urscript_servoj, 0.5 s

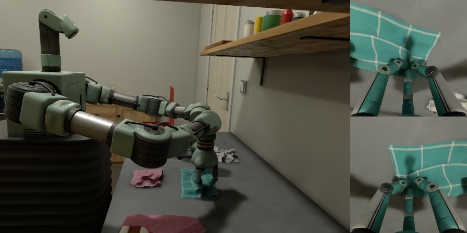R joints 76 23 -78 79 -142 114 146, 573 -124 27, 0 0 -100, 64 76 0, 1, tips 0 -5 147, 7 7 147, -8 6 146. L joints 76 11 -77 69 -145 112 150, 595 44 27, 5 -1 -100, -67 75 -4, 2, tips 0 7 147, 10 -4 146, -6 -6 147. Torso joints 308. Base. Camera 386 -898 443, 10 98 -20, 100 -9 4
servoj([1.3309, 0.3990, -1.3627, 1.3714, -2.4755, 1.9965, 2.5530]) # right
rq_move(253) # right
set_thumb([0.000, -0.005, 0.147]) # right
set_index([0.007, 0.007, 0.147]) # right
set_middle([-0.008, 0.006, 0.146]) # right
servoj([1.3330, 0.1963, -1.3447, 1.2002, -2.5363, 1.9614, 2.6229]) # left
rq_move(252) # left
set_thumb([0.000, 0.007, 0.147]) # left
set_index([0.010, -0.004, 0.146]) # left
set_middle([-0.006, -0.006, 0.147]) # left
set_torso([0.308])
set_base([0.000, 0.000, 0.0000])

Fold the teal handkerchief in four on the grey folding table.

servoj([1.3261, 0.4080, -1.3618, 1.4025, -2.4790, 2.0048, 2.5742]) # right
rq_move(236) # right
set_thumb([0.000, 0.012, 0.136]) # right
set_index([-0.013, -0.008, 0.131]) # right
set_middle([0.011, -0.006, 0.133]) # right
servoj([1.3333, 0.2026, -1.3500, 1.2185, -2.5338, 1.9751, 2.6291]) # left
rq_move(235) # left
set_thumb([0.000, -0.012, 0.136]) # left
set_index([-0.012, 0.007, 0.132]) # left
set_middle([0.014, 0.009, 0.132]) # left
